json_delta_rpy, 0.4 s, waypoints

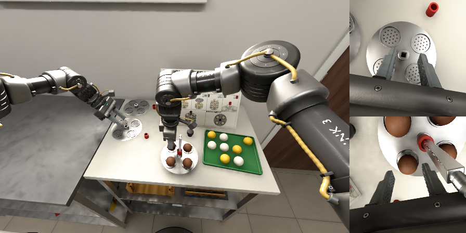R 488 56 80, 0 0 -100, -100 -1 0, 50. L 598 329 70, 0 -57 -82, -100 -1 1, 38. Base. Camera 133 8 584, 71 7 -70, 9 -100 0

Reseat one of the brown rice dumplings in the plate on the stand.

{"right": {"position": {"x": -1.3, "y": -0.1, "z": 0.2}, "rotation": {"roll": 0.1, "pitch": 0.0, "yaw": 0.0}}, "left": {"position": {"x": 2.0, "y": 2.3, "z": -8.2}, "rotation": {"roll": 0.3, "pitch": -0.1, "yaw": 0.1}}, "base": {"forward": 0.1, "left": 0.0, "turn_left": 0.0}}
